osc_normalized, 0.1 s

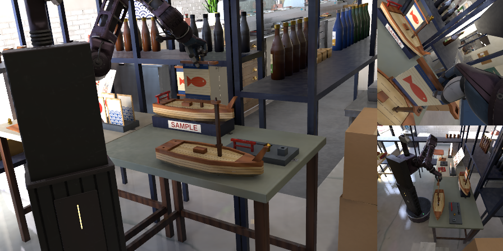R -36 -510 399, -18 -18 -97, 58 -81 5, 0, tips 13 30 104, 20 44 105, 5 42 105, -9 36 47, -18 35 43. Base. Camera -1334 80 629, 88 -36 -30, -40 -91 -8

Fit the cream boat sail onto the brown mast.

[-0.004, -0.001, -0.085, -0.014, -0.001, 0.015, 1.00, 0.000, 0.000, 0.000, 0.000, 0.000, 0.000, 0.000, 0.000, 0.000, 0.000, 0.000, 0.000, 0.000, 0.000, 0.000, 0.000, 0.000, 0.000]
